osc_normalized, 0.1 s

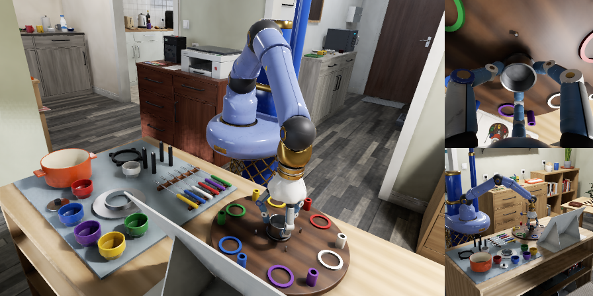R 446 409 54, -2 -2 -100, -21 98 -1, 49, tips 0 -34 146, 28 16 146, -27 16 146. Base. Camera 997 620 531, -72 -54 -44, -62 79 6

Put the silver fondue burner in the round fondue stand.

[0.000, 0.000, -0.018, 0.000, 0.000, 0.000, 0.52, 0.000, 0.000, 0.000, 0.000, 0.000, 0.000, 0.000, 0.000, 0.000, 0.000, 0.000, 0.000]
